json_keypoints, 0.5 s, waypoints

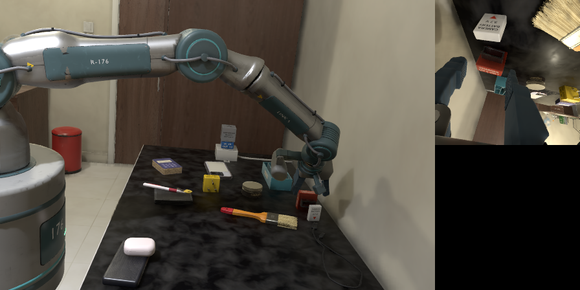R 756 320 891, 3 64 -76, -100 4 0, 72. Base. Camera 413 -769 1309, 8 96 -27, 99 -6 10
{"arm": {"points": [753.3, 242.9, 983.1, 802.4, 318.2, 891.2, 710.5, 322.2, 891.5]}, "base": [0.0, 0.0, 0.000]}

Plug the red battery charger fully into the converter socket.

{"arm": {"points": [760.9, 253.3, 938.8, 809.5, 329.2, 847.2, 717.5, 332.2, 847.1]}, "base": [0.1, -0.2, 0.000]}
